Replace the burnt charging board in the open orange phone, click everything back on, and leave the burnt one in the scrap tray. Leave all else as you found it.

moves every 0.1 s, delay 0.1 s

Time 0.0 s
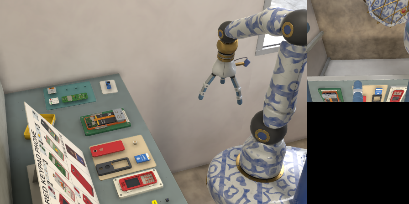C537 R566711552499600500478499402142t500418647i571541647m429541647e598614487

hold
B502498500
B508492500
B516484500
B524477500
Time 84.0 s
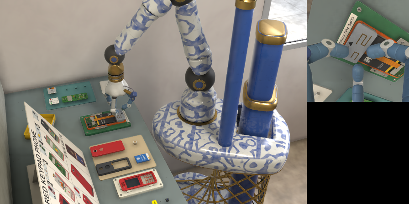C537 R467736561500600500405500468030t500476632i520512632m480512632e525616560

R506481502t500487508i515508511m486508511
R508476503t500485513i513507512m484509513
R509473504t500483511i516509510m484510510
R508475503t500485506i512508505m487507505
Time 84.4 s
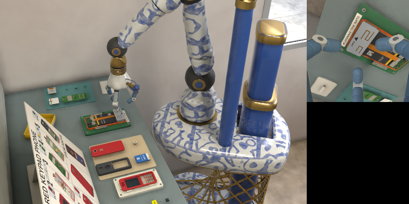C537 R470727561500600500405500468066t500460643i536520643m463521644e535614558

R506480502
R504486502m496502500
R503490502t500497500i502501500
R502495501
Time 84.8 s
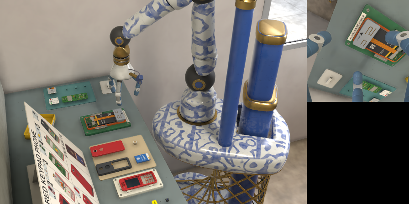C537 R472719562500600500405500468089t500448646i546527646m453527647e541614557

hold
hold
hold
hold
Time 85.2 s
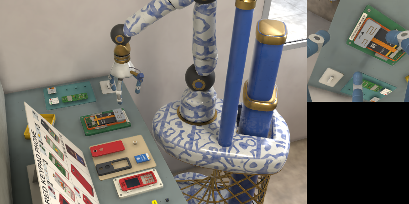C537 R473718562500600500405500468091t500446647i546527646m453527646e542614557

hold
hold
hold
hold
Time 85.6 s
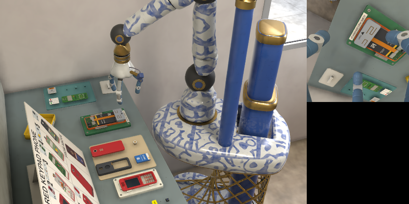C537 R473718562500600500405500468091t500446647i546527646m453527646e541614557

hold
hold
hold
hold
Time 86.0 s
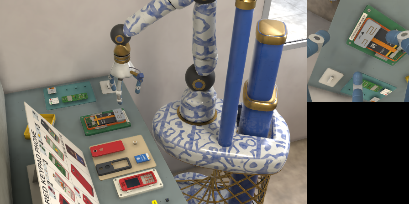C537 R473718562500600500405500468091t500446647i546527646m453527646e541614557

done
